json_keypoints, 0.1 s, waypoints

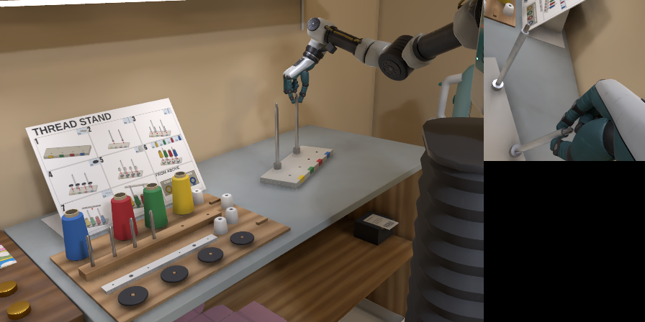R 510 -574 213, 0 0 -100, 86 50 0, 1, tips 15 34 125, 16 58 126, 7 43 74, -10 40 66, -22 39 59. Base. Camera 232 861 523, 30 -89 -34, -95 -30 -5
{"arm": {"points": [510.0, -574.3, 333.3, 500.4, -579.3, 213.3, 518.9, -568.6, 213.3], "thumb": [14.8, 34.0, 124.6], "index": [15.8, 57.6, 125.9], "middle": [6.6, 43.2, 74.4], "ring": [-10.0, 40.1, 65.9], "little": [-21.5, 38.8, 59.4]}, "base": [0.0, 0.0, 0.000]}

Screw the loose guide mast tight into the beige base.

{"arm": {"points": [509.1, -573.9, 332.9, 498.0, -575.9, 213.0, 518.4, -572.8, 212.9], "thumb": [15.8, 47.3, 120.2], "index": [18.0, 43.0, 121.8], "middle": [6.7, 43.3, 69.1], "ring": [-10.0, 40.1, 60.7], "little": [-20.0, 39.1, 54.5]}, "base": [0.0, 0.0, -0.001]}
